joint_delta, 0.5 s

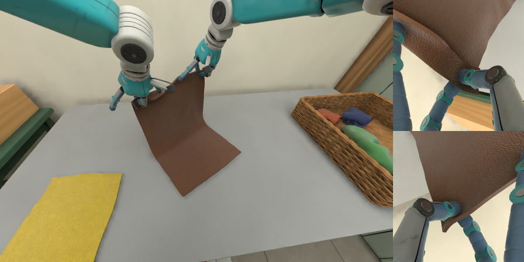R joints 69 15 -66 36 72 -46 2, 678 -82 264, 44 27 -86, 73 45 51, 0, tips 0 -6 120, 84 0 118, 0 4 118, -75 0 122. L joints 81 21 -103 75 57 -70 118, 555 128 244, 45 29 -85, -71 -45 -53, 0, tips 0 8 120, 76 0 122, 0 -5 118, -76 0 122. Torso joints 674. Base. Head -7 46. Camera 157 -9 490, 69 -8 -72, -12 -99 0

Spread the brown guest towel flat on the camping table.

R528369636227513551293500t500517487i501500500m500478482r500500500 L480485488458472523495500t500484488i500500500m500523481r500500500 B500500500 E500500
